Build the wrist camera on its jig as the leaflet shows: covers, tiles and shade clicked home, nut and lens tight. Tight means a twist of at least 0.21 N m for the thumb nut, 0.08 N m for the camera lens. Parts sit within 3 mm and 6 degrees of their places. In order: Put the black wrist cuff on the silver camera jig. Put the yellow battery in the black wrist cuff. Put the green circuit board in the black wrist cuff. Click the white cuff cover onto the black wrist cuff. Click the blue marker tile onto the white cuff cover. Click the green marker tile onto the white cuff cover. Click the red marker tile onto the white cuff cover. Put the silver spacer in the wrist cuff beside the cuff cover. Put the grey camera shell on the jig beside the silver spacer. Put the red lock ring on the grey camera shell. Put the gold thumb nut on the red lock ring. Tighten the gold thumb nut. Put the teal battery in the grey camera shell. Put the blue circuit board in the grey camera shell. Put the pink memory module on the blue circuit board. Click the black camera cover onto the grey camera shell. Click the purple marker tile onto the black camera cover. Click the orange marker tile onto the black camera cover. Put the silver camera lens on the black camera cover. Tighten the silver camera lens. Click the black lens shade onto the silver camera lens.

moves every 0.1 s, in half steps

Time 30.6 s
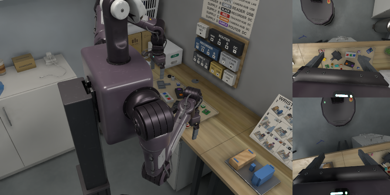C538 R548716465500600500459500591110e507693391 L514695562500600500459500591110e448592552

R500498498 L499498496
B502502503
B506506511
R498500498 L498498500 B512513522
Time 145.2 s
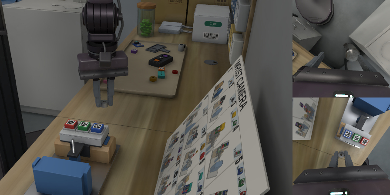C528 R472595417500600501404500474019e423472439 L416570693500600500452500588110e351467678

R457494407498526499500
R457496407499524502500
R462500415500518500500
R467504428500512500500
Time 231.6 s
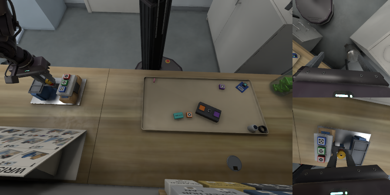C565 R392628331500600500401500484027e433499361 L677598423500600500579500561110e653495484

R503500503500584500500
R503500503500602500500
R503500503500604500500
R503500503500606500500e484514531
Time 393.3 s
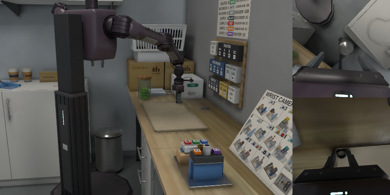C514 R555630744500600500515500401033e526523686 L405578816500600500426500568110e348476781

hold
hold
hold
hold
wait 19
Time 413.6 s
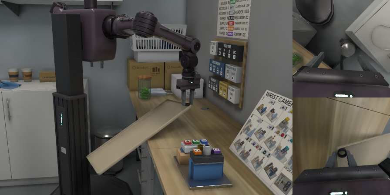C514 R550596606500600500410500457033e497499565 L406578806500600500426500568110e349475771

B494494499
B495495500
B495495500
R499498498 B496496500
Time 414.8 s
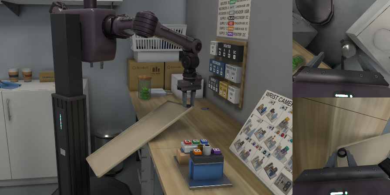C514 R551596599499600500410500457033e497499559 L406578800500600500426500568110e350475765

B495495500
B495494500
B494493500
B493493500
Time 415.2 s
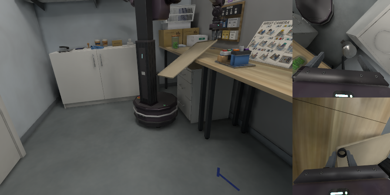C523 R651536641499600500411500455033e598438599 L501518837500600500425500566110e445415801

B493493500
B493493500
B493492500
B493492500
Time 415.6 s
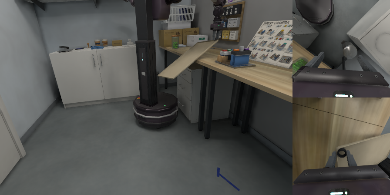C523 R651536636499600500411500455032e598438594 L501518833500600500425500566110e446415797

B494493500
B494494500
B495494500
B495495500
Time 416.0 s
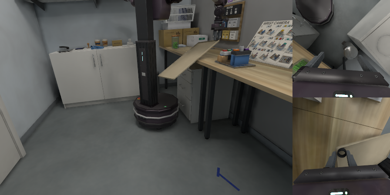C523 R651536633499600500411500455032e599438591 L502518829500600500425500566110e446415793

B496496500
B497497500
B498498500
hold
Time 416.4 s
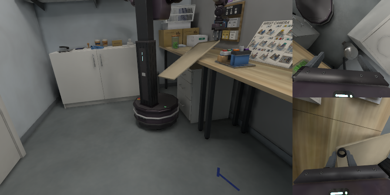C523 R652536631499600500411499455028e599438589 L502518827500600500425500566110e446415791

B499499500
B499498500
B498498500
B497497500
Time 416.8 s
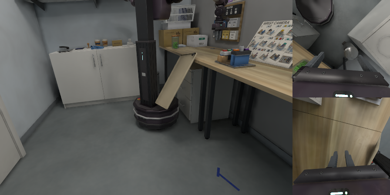C523 R652536630499600500411499454023e599438588 L502518827500600500425500566110e446415790

B496496500
B495495501
B495494500
B494493500
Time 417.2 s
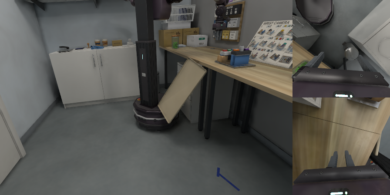C523 R652535627499600500411499454023e599438585 L502518823500600500425500566110e447415787

B494493500
B493493500
B493492500
B493492500
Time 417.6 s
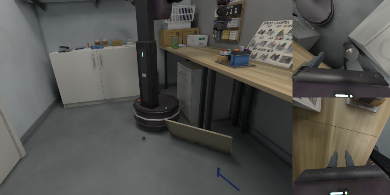C523 R653535622499600500411499454023e600438581 L503518819500600500425500566110e447415783

B493493500
B493494500
B494494500
B495494500
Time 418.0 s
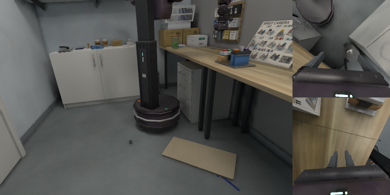C523 R653536618499600500411499454023e600438577 L503518815500600500425500566110e447415779

B496495500
B497496500
B497497500
hold
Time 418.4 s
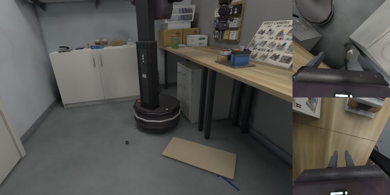C523 R653536616499600500411499454023e601438574 L504518813500600500425500566110e448415776

B499499500
hold
hold
hold
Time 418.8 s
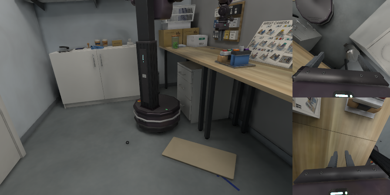C523 R653536616499600500411499454023e601438574 L504518813500600500425500566110e448415776

hold
hold
R497498475500502500500
R498496448500506500500
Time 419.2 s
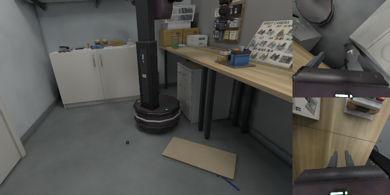C523 R653535613499600500411499455023e600438573 L504518813500600500425500566110e448415776

R498496423500514500500
R498496409500524500500
R499494401500530500500
R498494399500534500500e467482491
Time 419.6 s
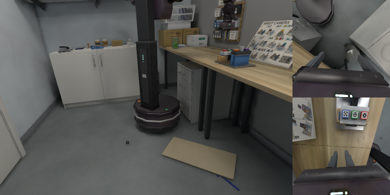C523 R653534593499600500404499473023e592435571 L504518812500600500425500566110e448415776

R497494397500536500500e478480496
R499494396499534498500e481486496
R499496396499534498500e489496498
R499496396500536500500e491502497
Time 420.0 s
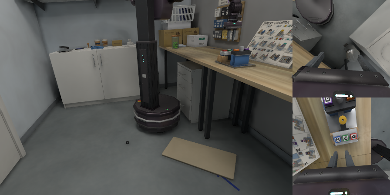C523 R653534570499600500400499500023e587432570 L504518812500600500425500566110e448415776

R499494396500536500500e503502501
R498494399500534500500e508504502
R498494399498534501500e517508503
R498496399497532499500
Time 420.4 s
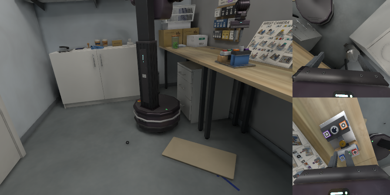C523 R654533548499600500403499526023e589434570 L504518812500600500425500566110e448415776

R498500406499524498500
R497506419500516500500
R497512443500508500500
R499514467
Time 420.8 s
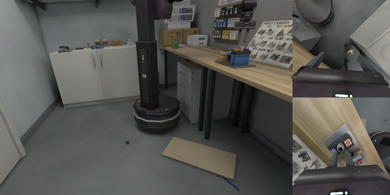C523 R654535532499600501407499536023e597437572 L504518812500600500425500566110e448415776

R499508484497500499500
hold
hold
hold
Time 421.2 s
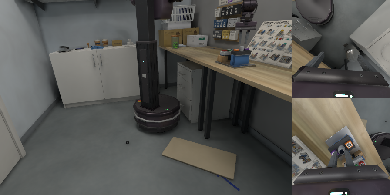C523 R654535531499600500407499536023e599438573 L504518812500600500425500566110e448415776

R497500499
R497488502
R497464507
R496448522
